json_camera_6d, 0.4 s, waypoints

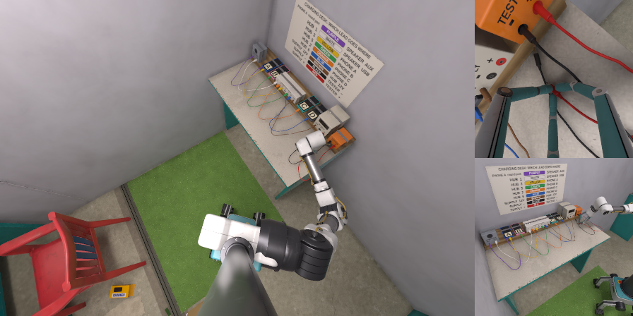R 480 -78 1227, 30 5 95, -63 76 16, 8, tips 0 -9 198, 10 4 199, -10 4 199. Base. Camera 1142, -1 -36 -93
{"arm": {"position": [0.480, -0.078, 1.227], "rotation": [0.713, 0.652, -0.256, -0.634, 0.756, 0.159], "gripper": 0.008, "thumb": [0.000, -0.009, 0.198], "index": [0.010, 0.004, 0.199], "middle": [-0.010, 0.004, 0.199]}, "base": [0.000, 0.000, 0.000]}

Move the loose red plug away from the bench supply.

{"arm": {"position": [0.466, -0.064, 1.220], "rotation": [0.715, 0.652, -0.254, -0.611, 0.758, 0.226], "gripper": 0.000, "thumb": [0.000, -0.009, 0.198], "index": [0.007, 0.004, 0.198], "middle": [-0.007, 0.003, 0.198]}, "base": [0.000, 0.001, 0.000]}
